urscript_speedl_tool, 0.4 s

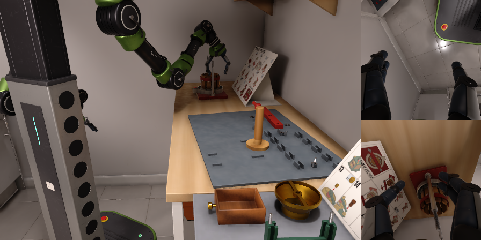R 191 288 1465, 2 100 8, -99 2 11, 68, tips 0 -42 146, 12 44 147, -12 43 147. L -543 593 1337, 15 95 26, -49 30 -82, 126, tips 0 75 145, 12 -74 147, -12 -74 147. Base. Camera 1339, -1 36 93, 100 4 0

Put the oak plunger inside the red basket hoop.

speedl(in_tool([0.285, -0.073, -0.034, 0.03, -0.09, 0.20]), a=5) # right
rq_move(155) # right
set_thumb([0.000, 0.008, 0.000]) # right
set_index([0.000, -0.012, 0.000]) # right
set_middle([0.000, -0.012, 0.000]) # right
speedl(in_tool([0.001, 0.000, 0.000, 0.00, 0.00, 0.00]), a=5) # left
rq_move(0) # left
set_thumb([0.000, 0.000, 0.000]) # left
set_index([0.000, 0.000, 0.000]) # left
set_middle([0.000, 0.000, 0.000]) # left
set_base([0.000, 0.000, 0.000])
